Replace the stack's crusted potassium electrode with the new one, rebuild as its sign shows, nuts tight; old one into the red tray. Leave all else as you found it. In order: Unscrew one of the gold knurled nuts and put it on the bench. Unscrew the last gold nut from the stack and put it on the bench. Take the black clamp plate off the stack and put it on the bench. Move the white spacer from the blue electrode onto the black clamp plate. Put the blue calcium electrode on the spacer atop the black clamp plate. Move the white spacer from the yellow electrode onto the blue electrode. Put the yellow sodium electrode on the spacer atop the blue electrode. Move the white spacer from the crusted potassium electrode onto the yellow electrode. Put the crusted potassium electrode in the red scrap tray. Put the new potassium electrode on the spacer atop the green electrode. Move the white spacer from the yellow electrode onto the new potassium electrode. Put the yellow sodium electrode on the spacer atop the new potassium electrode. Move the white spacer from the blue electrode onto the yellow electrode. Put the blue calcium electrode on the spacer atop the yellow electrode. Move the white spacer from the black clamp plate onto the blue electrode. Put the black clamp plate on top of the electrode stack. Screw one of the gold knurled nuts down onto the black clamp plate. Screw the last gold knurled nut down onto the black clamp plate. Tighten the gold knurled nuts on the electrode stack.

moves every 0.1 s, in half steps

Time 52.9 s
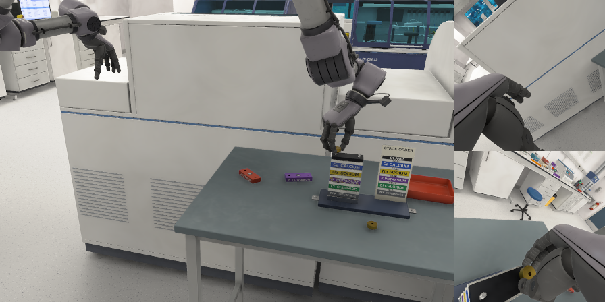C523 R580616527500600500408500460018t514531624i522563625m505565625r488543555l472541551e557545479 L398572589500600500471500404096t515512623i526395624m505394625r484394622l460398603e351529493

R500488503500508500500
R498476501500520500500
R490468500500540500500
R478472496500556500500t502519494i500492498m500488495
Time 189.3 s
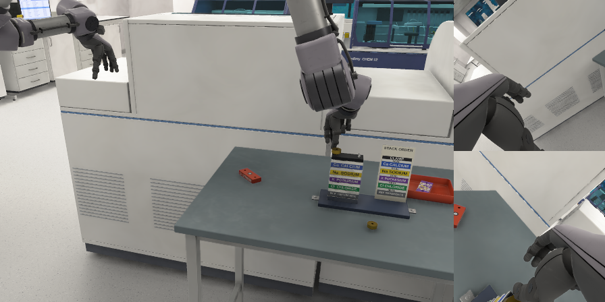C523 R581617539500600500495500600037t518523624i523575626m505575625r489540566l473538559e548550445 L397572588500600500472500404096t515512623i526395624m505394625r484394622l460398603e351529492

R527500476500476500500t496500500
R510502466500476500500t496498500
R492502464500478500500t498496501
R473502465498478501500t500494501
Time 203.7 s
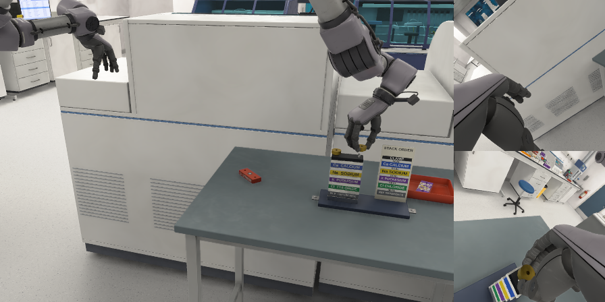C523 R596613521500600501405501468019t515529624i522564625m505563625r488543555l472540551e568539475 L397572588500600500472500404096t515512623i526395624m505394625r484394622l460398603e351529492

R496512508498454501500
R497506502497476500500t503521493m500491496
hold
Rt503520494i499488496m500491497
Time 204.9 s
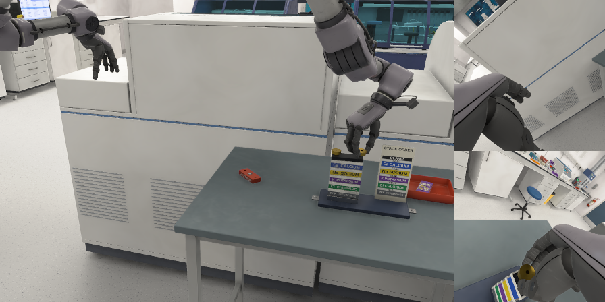C523 R596616520500600500405500469019t515529624i522564626m505562624r488543555l472540551e566539480 L397572588500600500472500404096t515512623i526395624m505394625r484394622l460398603e351529492

R492512499502572499500m500494498
R488508501502596499500t502518494m500493498
R487506502501610502500t502520494i499488496
R490500507501614502500i499487496
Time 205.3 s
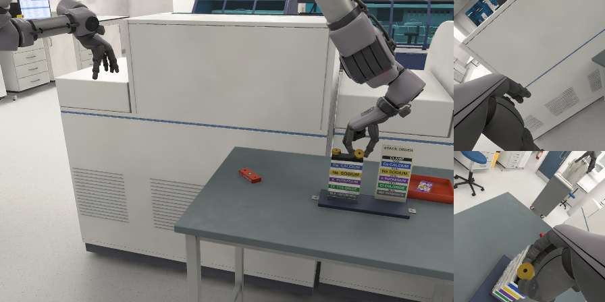C523 R594618520501600499406501535017t515530624i522565626m505559624r488543555l472540551e571539461 L397572588500600500472500404096t515512623i526395624m505394625r484394622l460398603e351529492

R491498509503612500500t502517495m500498500
R492500510503610500500t502515495i499489496m500499500
R494500509503608500500t502513496i499490497m500499500
R497500510503608500500t502511497i499491497m500501500
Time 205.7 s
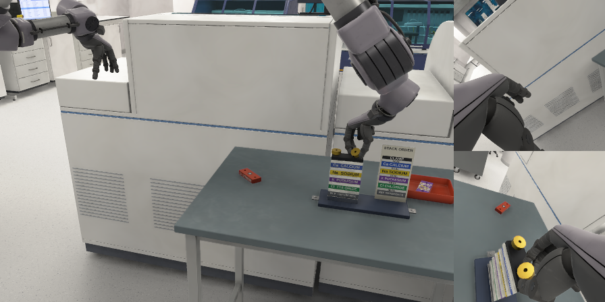C523 R593618522500600498459502591017t515531624i522566626m505560625r488543555l472540551e570537439 L397572588500600500472500404096t515512623i526395624m505394625r484394622l460398603e351529492

R498500511504604499500i499489497
R498500511504602499500
R500498510503590498500t501512496i499488496m500499499
R501498509502572499500t502513496i499487496m500498499
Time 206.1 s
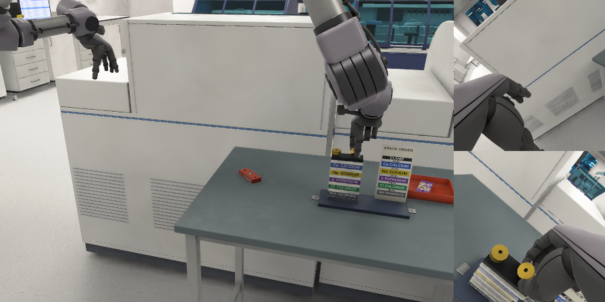C523 R593617524499600500525500597017t514531624i522565626m505561624r488543555l472540551e556542431 L396572588500600500472500404096t515512623i526395624m505394625r484394622l460398603e351529492

R502498506500544497500t502515496i499485496m500496499
R501496502t503519494i499484495m500495498
R502496499m500495499
Rt504517495i499487496m500497499
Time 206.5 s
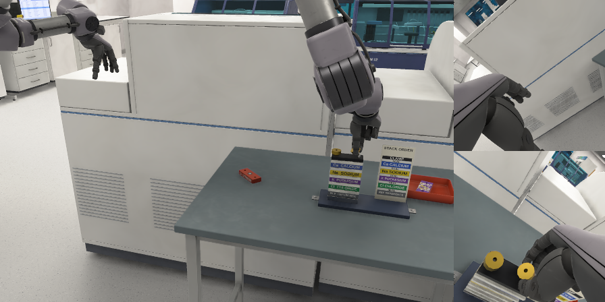C523 R593617524500600500538500593017t514530624i522565626m505560625r488543555l472540551e551545431 L397572588500600500472500404096t515512623i526395624m505394625r484394622l460398603e351529492

Rt504515496i499488497m500498500
R500500500500500500500t503513497i499489497m500499500
Rt502510497i499490497m500501500
R500496500500492500500t502507498i499491497
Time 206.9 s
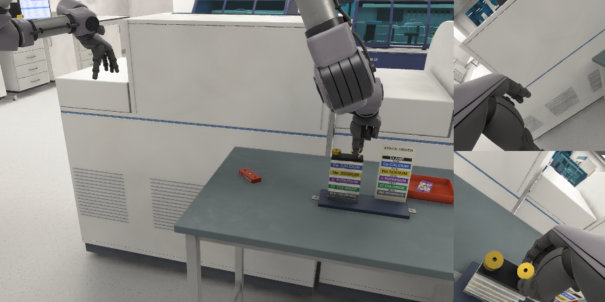C523 R593617524500600500537500593018t515530624i522565626m505561625r488543555l472540551e551545431 L396572588500600500472500404096t515512623i526395624m505394625r484394622l460398603e351529492

R500490500500480500500t502505499i499492498m500501500
R500488500500468500500r500499501
R500490500500458500500t502510498i499490498m500499500
R502494499500442500500i499490497
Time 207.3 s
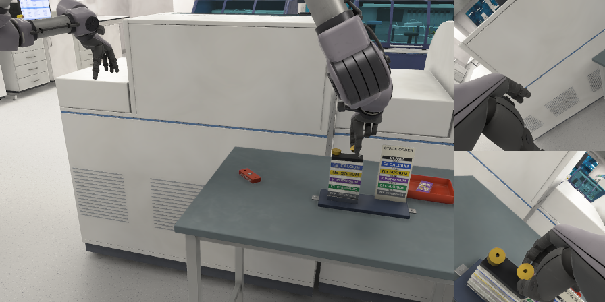C523 R593615524501600500512500599019t515529624i522565626m505561625r488543556l472540551e557541430 L396572588500600500472500404096t515512623i526395624m505394625r484394622l460398603e351529492

R505498497498424501500
R506498498498412501500t501508498i499492498
R504496499501406502500t501506499i499493499m500501500
R504496499501402502500t501505499i500494499r500500501l500499501
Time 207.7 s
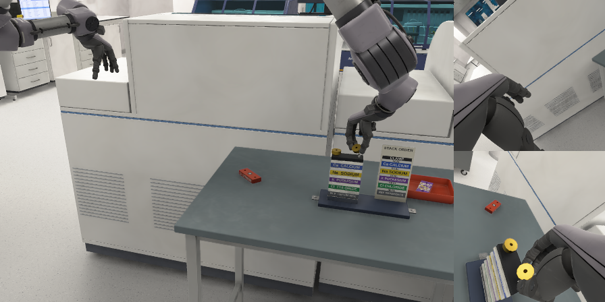C523 R594615523501600500451501587019t515529625i522565626m505562626r488543556l472540551e570536437 L397572588500600500472500404096t515512623i526395624m505394625r484394622l460398603e351529492

R504498499500402503500t501504499i500494498r500499503l500499502
R503498498498402501500t501504499i500495498r500499503l500499503
R502500499498400501500t501503499r500499503l500499503
R503500498498402501500t501505499m500499500r500499503l500499503
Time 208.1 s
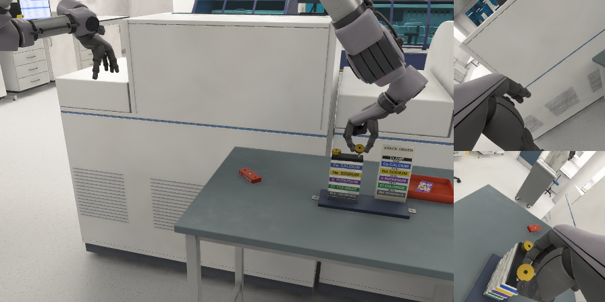C523 R595615523501600501406501535021t515527625i522564626m505562626r488541560l473539555e573538456 L397572588500600500472500404096t515512623i526395624m505394625r484394622l460398603e351529492

R502500499497402502500t502510498i499494499m500498499r500500501l500500501
R503498498496404501500t502515496i499492498m500496498r500501498l500501498
R500498497497410500500
R500498497497426500500t501510497m500497499r500501497
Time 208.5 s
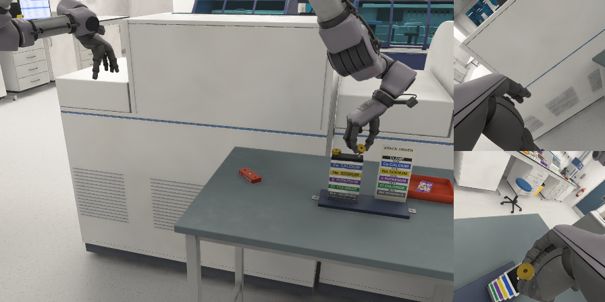C523 R596615522500600501405500470018t515530624i522565626m505561625r488542559l472539553e568539477 L397572588500600500472500404096t515512623i526395624m505394625r484394622l460398603e351529492

R500500497496448498500i499492498m500499500r500501497l500501498
R500500500496472498500t502508498
hold
Rt502507499
